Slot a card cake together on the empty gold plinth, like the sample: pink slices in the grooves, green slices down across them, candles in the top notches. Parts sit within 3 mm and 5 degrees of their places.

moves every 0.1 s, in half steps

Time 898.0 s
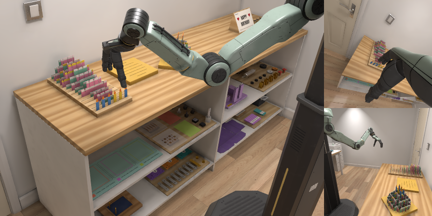C534 R463646514500600500446500584115t519487648i527625649m505626650r484626645e551637515

hold
R500494500
R500480500e500480500
R500464500e500464500
R502456499e500458500
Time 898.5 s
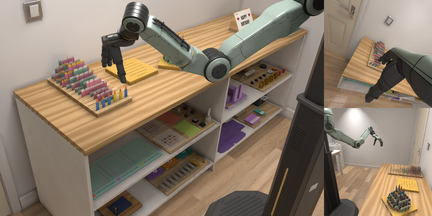C534 R463641514500600500446500584115t519487648i527625649m505626650r484626645e550633515

R503462501e501462502
R501474502e503472501
hold
hold
hold
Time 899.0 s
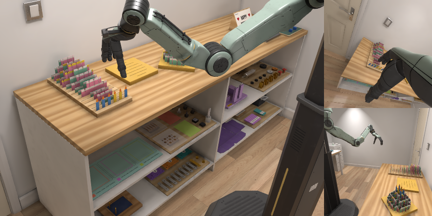C534 R463637514500600500446500584115t519487648i527625649m505626650r484626645e551627515

hold
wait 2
B500500503
B500500508
B500500514
B500500518
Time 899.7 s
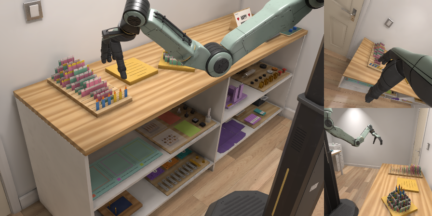C534 R464636511500600500444500583115t519487648i527625649m505626650r484626645e551627513

B500500522
R501500497 B500500527
B500500531
B500500535
B500500539
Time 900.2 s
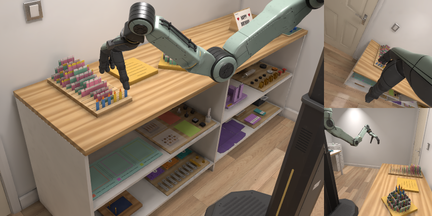C534 R467637491500600500435500576115t519487648i527625649m505626650r484626645e553627504

B500500543
R502498499 B500500546
B500500549
B500500553
B500500556
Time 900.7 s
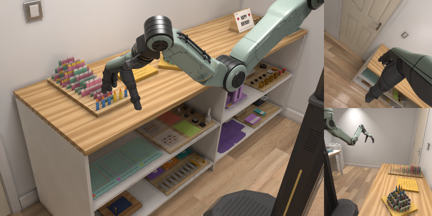C534 R476636460500600500422500563115t519487648i527625649m505626650r484626645e559627488

B500500559
R500500500 B500500562
B500500564
R502500499 B500500565
B500500566
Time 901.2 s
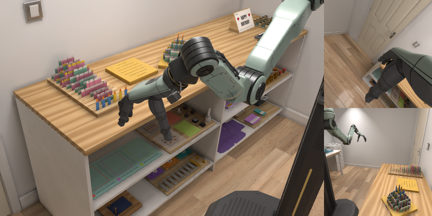C534 R497636422500600500410500543115t519487648i527625649m505626650r484626645e571627469

B500500567
B500500569
B500500570
B500500570
B500500569
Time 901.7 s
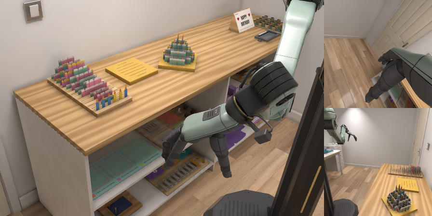C534 R531637388500600500402500517115t519487648i527625649m505626650r484626645e589627453

B500500569
B500500569
B500500569
B500500568
B500500565
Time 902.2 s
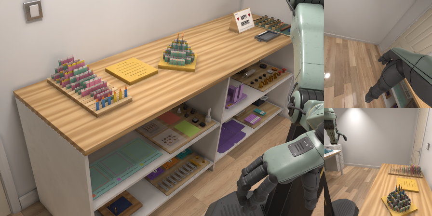C534 R572637363500600500400500491115t519487648i527625649m505626650r484626645e611627441

B500500563
B500500561
B500500559
B500500556
B500500554
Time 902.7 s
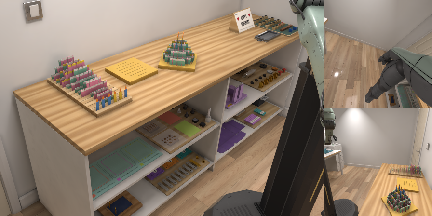C534 R612637352500600500405500468115t519487648i527625649m505626650r484626645e632627437

R498498501 B500500550
B500500547
B500500543
B500500539
B500500535
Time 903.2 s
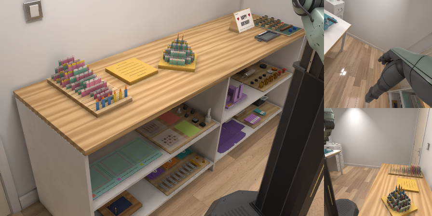C534 R643636349500600500412500452115t519487648i527625649m505626650r484626645e648627436

R498500501 B500500531
B500500527
B500500523
B500500518
R497500499 B500500513
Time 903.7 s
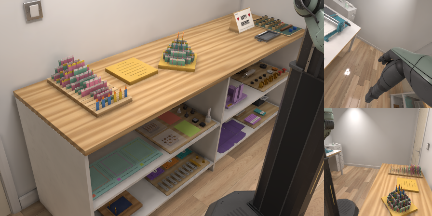C534 R661636350500600500418500443115t519487648i527625649m505626650r484626645e657627437

B500500509
hold
hold
hold
hold
B503500496
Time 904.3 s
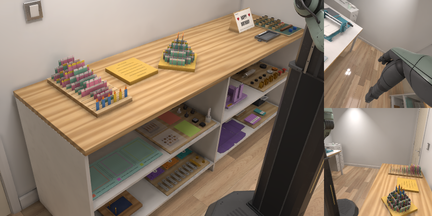C534 R663636350500600500419500442115t519487648i527625649m505626650r484626645e658627438

B507500489
B510500481
B514500474
R494500499 B518499468
B522499462
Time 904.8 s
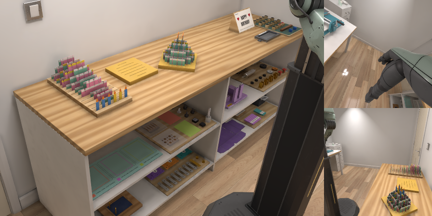C534 R644636346500600500414500449115t519487648i527625649m505626650r484626645e645627433

R496500501 B525499458
B528499453
B530499447
B532498443
B534498439
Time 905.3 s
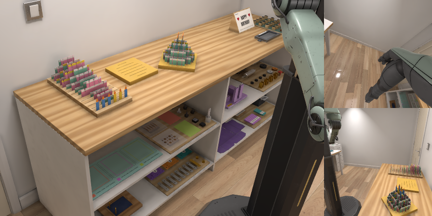C534 R595637341500600500406500466115t519487648i527625649m505626650r484626645e614627426

R497498502 B536498437
B538498436
B539498434
R498500501 B538497433
B538497432
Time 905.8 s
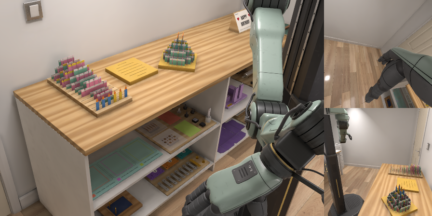C534 R531637348500600500400500491115t519487648i527625649m505626650r484626645e570627426

B538497436
B537498438
B536498439
B534498441
B532498444
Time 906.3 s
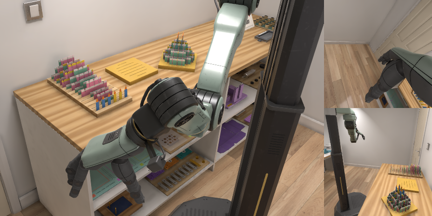C534 R473637371500600500401500515115t519487648i527625649m505626650r484626645e530627437

B529498449
R503498501 B526498455
B523498461
B520499467
B517499472
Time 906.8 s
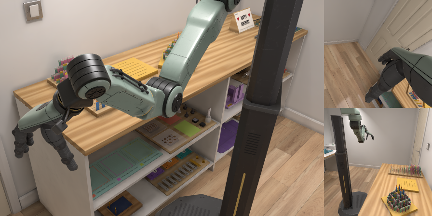C534 R436636395500600500405500532115t519487648i527625649m505626650r484626645e504627450

R503500498 B513499477
B509499483
R505498497 B505499491
hold
hold
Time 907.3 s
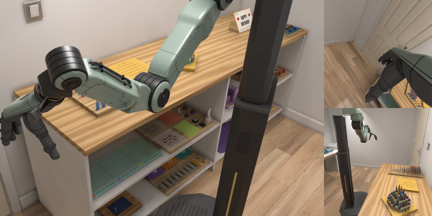C534 R427636403500600500407500536115t519487648i527625649m505626650r484626645e497627455

hold
R499500503
hold
hold
hold
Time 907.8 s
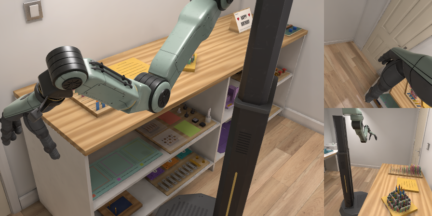C534 R427636403500600500407500537115t519487648i527625649m505626650r484626645e497627455

hold
B500500500
Ri498500500m500485500r500494501
Ri495500500m500453488r500468498
Ri493500499m502433460r501430472
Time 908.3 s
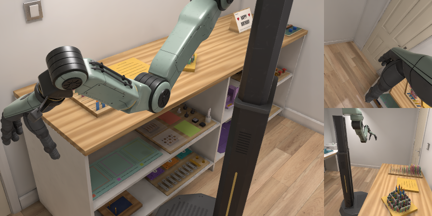C534 R427636403500600500407500537110t519487648i525625649m505608649r484616646e497627455

Rm503445443r502431442
Rm503473453r505459441
Rr503489464
Rm500499493
Rr500500494
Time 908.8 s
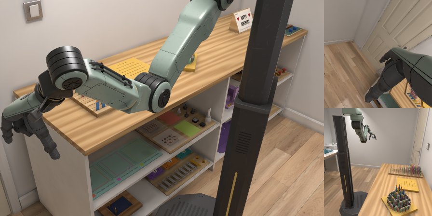C534 R427636403500600500407500537083t520487648i520625648m508553590r487548584e497627455

hold
hold
hold
hold
hold
R496502522498500504500t500502501i499492502
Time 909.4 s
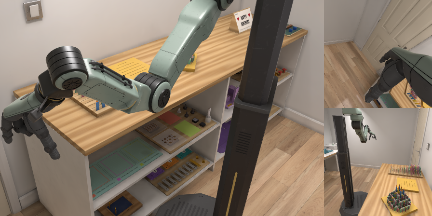C534 R427636404500600500407500537083t520487647i520625648m508553590r486549580e497627455

R493504546498500508500t500505501i499488502
R489508573499502513500t500509501i500486501
R487508591498504516500t500511501i500488500
R491512600499504513500t500510501i500489500
R498516603501506509500t500507499i500489500
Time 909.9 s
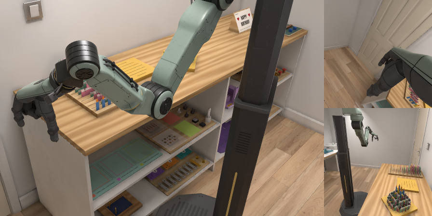C534 R423639426488599498408490539059t520500650i519605650m508553590r486549580e499641468

R500518604503508508500t500505498i500489500
R502518605504508507500t500507499i500489500
R506518605505510504500t500509500i500489500
R508520604505510504500t500510500i500489500
R509522605505510504500t500511500i501489500
